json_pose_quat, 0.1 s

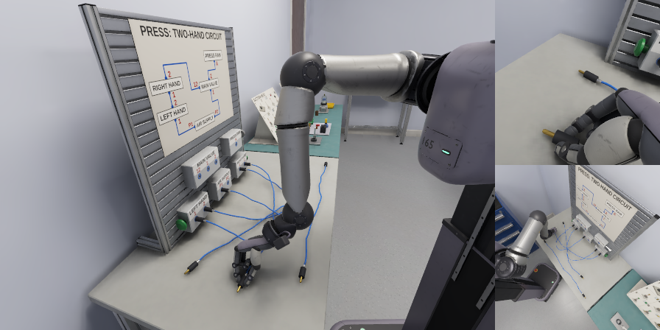R 497 29 12, 25 51 -82, 90 -44 0, 2, tips 13 27 104, 14 47 105, 5 37 59, -8 34 53. Base. Camera 437 380 479, 6 -90 -44, -100 -3 -8
{"arm": {"position": [0.497, 0.029, 0.012], "rotation": [0.159, -0.810, -0.505, -0.253], "gripper": 0.002, "thumb": [0.013, 0.027, 0.104], "index": [0.014, 0.047, 0.105], "middle": [0.005, 0.037, 0.059], "ring": [-0.008, 0.034, 0.053]}, "base": [0.000, 0.000, 0.000]}

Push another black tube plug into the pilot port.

{"arm": {"position": [0.497, 0.029, 0.010], "rotation": [0.159, -0.810, -0.505, -0.252], "gripper": 0.000, "thumb": [0.015, 0.051, 0.094], "index": [0.018, 0.024, 0.093], "middle": [0.005, 0.037, 0.056], "ring": [-0.008, 0.034, 0.051]}}
